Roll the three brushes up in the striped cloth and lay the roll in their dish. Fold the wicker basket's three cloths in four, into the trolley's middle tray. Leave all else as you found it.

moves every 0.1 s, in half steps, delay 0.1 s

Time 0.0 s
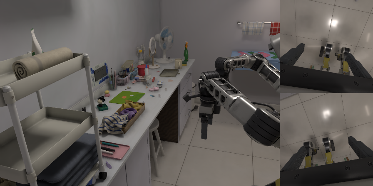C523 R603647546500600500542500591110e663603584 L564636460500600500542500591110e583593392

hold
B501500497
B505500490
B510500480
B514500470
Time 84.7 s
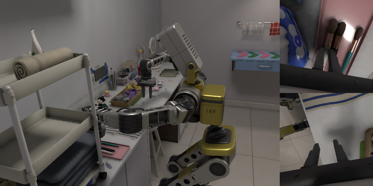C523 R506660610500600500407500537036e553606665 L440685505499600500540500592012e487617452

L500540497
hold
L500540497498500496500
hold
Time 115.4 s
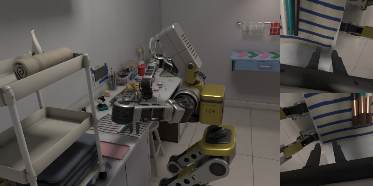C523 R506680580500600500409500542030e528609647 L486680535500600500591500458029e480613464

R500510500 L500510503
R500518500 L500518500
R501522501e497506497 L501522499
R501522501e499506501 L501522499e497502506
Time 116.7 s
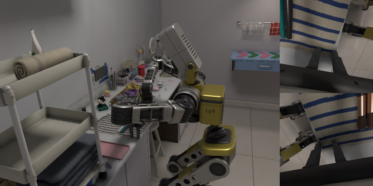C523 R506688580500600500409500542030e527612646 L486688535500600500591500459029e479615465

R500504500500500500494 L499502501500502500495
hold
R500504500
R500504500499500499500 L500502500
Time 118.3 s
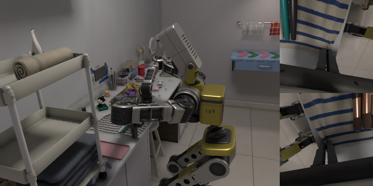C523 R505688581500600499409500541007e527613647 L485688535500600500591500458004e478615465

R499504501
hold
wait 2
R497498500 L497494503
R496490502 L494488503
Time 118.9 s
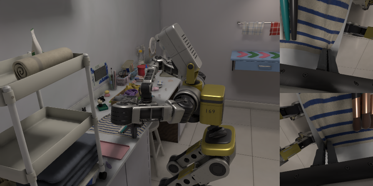C523 R505688581500600499409500541007e527613647 L485688535500600500591500458002e478615466

R493478502503502500500 L492478506
R492472503 L492472506
R489472503 L489472506
R485472507 L486472509
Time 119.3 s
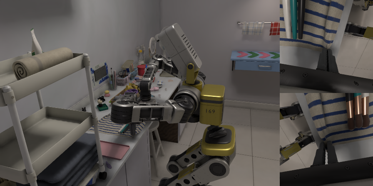C523 R503683581500600500409500542007e528611647 L483683536500600500591500458002e479614466

R482474507 L482474510
R480476509 L480478509
R479478510 L479480510
R476480510 L476480510
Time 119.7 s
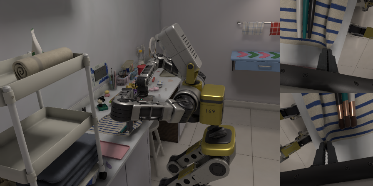C523 R499677583500600500409500542007e529609647 L479677538500600500591500458002e479612467

R476484510 L475482512
R475486512 L475486512
R473490513 L473490513
R473492513 L472492512
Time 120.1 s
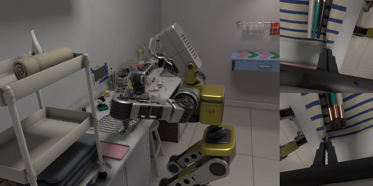C523 R493674586500600500409500542007e529608647 L474673541500600500591500458002e478610469

R472498512e498498496 L471496513e496492516
R471502513 L471502513
R471506513 L471506513
R473510513 L473510513
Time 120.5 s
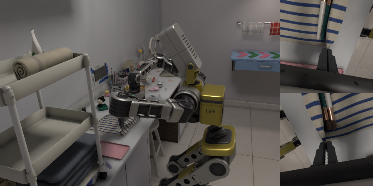C523 R487673589500600500409500542007e529608647 L467673544500600500591500458002e477610472

R475512512 L475512512
R475516512 L475516512
R476520510 L476520510
R479522510 L478522509
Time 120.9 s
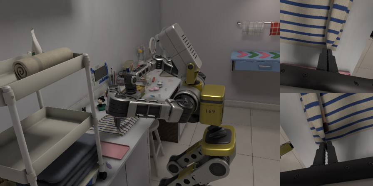C523 R481677591500600500409500542007e527611646 L462676547500600500591500458002e475611476

R480524509 L480524509
R483526509 L483526509
R489526506 L489528506
R493528502 L492528503
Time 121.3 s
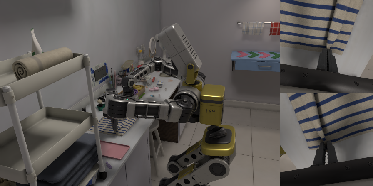C523 R477682593500600500409500542007e526615646 L458682548500600500591500458002e474614479

R496524502e496504496 L496524502
R499518501 L500518500
R500508500
hold
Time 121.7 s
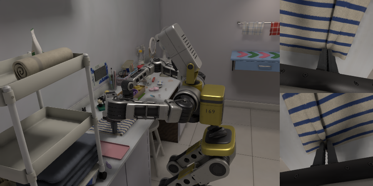C523 R477687594500600500409500542007e525616645 L457686549500600500591500458002e473617480

hold
L500502500
hold
R500500500500500500515 L500502500500498500520
R500502500 L500504500
L500506500
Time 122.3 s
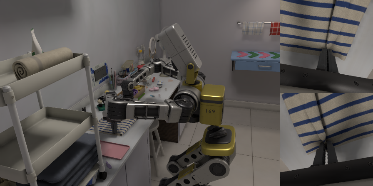C523 R477687594500600500409500542018e525616645 L457686549500600500591500458002e473617480

hold
L500500500
hold
hold
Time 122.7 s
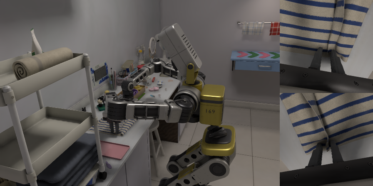C523 R477687594500600500409500542022e525617645 L457687549500600500591500459022e473617480

R500492500 L500492500
R499484501 L500484500e503486500
R499476501497498500500 L499476501
R499470499497498500510 L499472501500500500507
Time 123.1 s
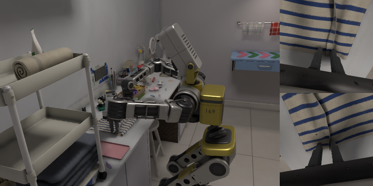C523 R477685594500600500409500542022e525616645 L457685549500600500591500459022e473616480

R498470490500500500500 L503470503
R501476482500500500516 L509472505500500500517
R504486473500500500500 L517482511
R505496469500500500516 L526494514500502500518
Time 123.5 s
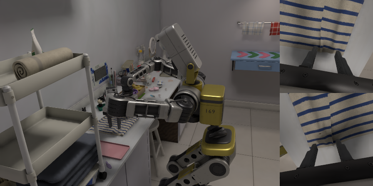C523 R477679591500600499409500542048e525613644 L458678550500600500591500459046e474613480

R505500466 L530502515
R505500466500500500514 L530502515500500500514
R505504466 L527506512
R505510472 L523512511
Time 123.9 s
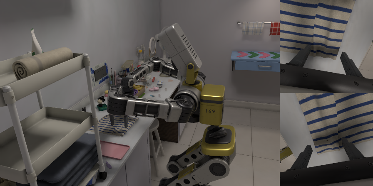C523 R478679583500600499409500541078e523613640 L464679553500600500591500458078e473612482

R502516483 L513516507
R501516496 L503516503
R500510500 L500510500
hold
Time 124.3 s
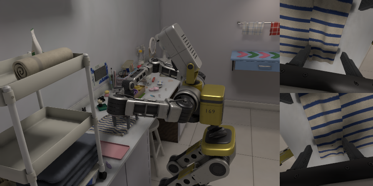C523 R478682580500600499409500541078e521614638 L467682554500600500591500458078e473613483

hold
R500506500500500500497 L500506500500500500497
R501514499500500500493e498498496 L501514499500500500493e500498506
R503516500 L503516500
R503514500500500500497 L503514500500500500497
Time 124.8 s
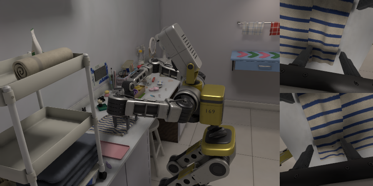C523 R478683580500600499409500542071e521615638 L467683554500600500591500458071e473614484

R501516499 L501516499
R503514497503502500500 L501516499
R501508499
R500504500500500500500
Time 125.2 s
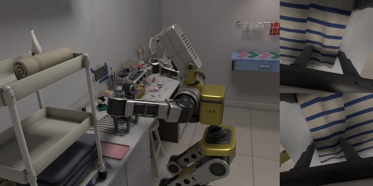C523 R479687580500600500409500542068e520616637 L467687554500600500591500458068e472615484

hold
hold
R500498500500500500496 L500500500500500500496
R501498499 L500500503
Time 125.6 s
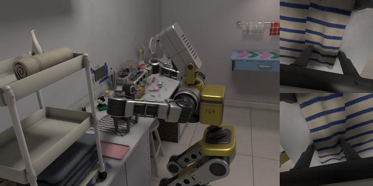C523 R479687580500600500409500542068e520616637 L467687554500600500591500458068e472615484

R501498499500498500496 L500500503500498500496
L500500500
R500500500500500500496 L500500500500500500496
L500500500
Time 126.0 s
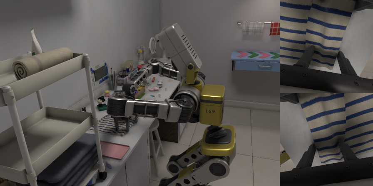C523 R479687580500600500409500541060e520616637 L467687554500600500591500459060e472615484

R500500500500500500496 L500500500500500500496
hold
R500500500500500500496 L500500500500500500496
hold
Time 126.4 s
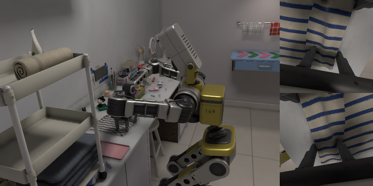C523 R479687580500600500409500542052e520616637 L467687554500600500591500459052e472615484

R500500500500500500496 L500500500500500500496
hold
R500502500500500500496 L500500500500500500496
hold
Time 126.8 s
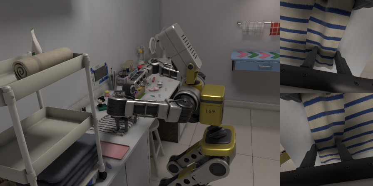C523 R479687580500600500409500542049e520616637 L467687554500600500591500459044e472615484

L500500500500500500496
hold
R500502503500500500506 L500500500500500500496
hold
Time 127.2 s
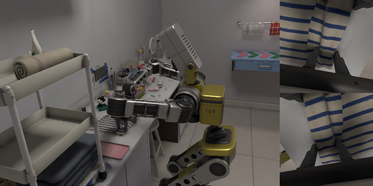C523 R479687580500600500409500542048e520616637 L467687554500600500591500459037e472615484

hold
L500500500500500500496
hold
hold
R500502500
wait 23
R500504500499500499500 L499502499500502500510
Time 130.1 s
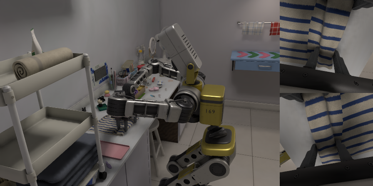C523 R479687580500600500409499542047e520616637 L467687554500600500591500459035e472615484

R501504501499500499490 L500502497500502500509
hold
R500504500
L500500503500500500493
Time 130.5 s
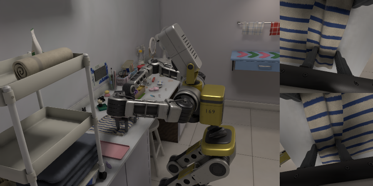C523 R479687580500600500409500541047e520616637 L467687554500600500591500458044e472615484

hold
hold
L500500500500500500494
hold
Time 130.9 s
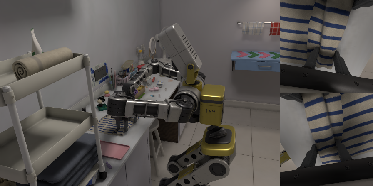C523 R479687580500600500409500542047e520616637 L467687554500600500591500458035e472615484

L500500500499500499490
R499504499
L501500501500500500500
hold
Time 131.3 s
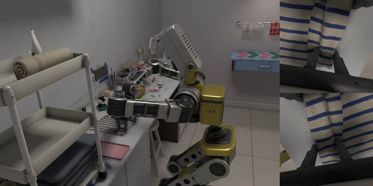C523 R479687580500600500409500541047e520616637 L468687554500600500591500458035e472615484

hold
hold
hold
hold
L500500503
hold
hold
hold
hold
hold
hold
R497504497
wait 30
R500502497493502493500 L500496503498500490500
